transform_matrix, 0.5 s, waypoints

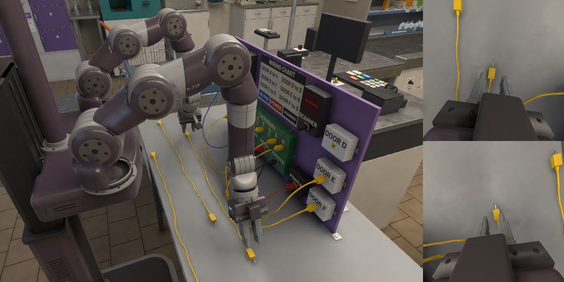R 386 -342 898, 0 -42 -91, -100 0 0, 24. L 406 300 896, 3 41 -91, 100 -9 -1, 34. Base. Camera 108 -747 1537, 31 78 -55, 93 -37 0
right matrix: 0.001 -1.000 -0.003 0.386 -0.909 0.000 -0.416 -0.342 0.416 0.003 -0.909 0.898; gripper: 0.024
left matrix: 0.082 0.996 0.028 0.406 0.906 -0.086 0.414 0.300 0.415 -0.009 -0.910 0.896; gripper: 0.034
base: 0.000 0.000 0.000

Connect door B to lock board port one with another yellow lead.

right matrix: 0.000 -1.000 0.000 0.386 -0.909 0.000 -0.417 -0.342 0.417 0.000 -0.909 0.898; gripper: 0.034
left matrix: 0.081 0.996 0.031 0.407 0.906 -0.086 0.415 0.300 0.416 -0.005 -0.909 0.896
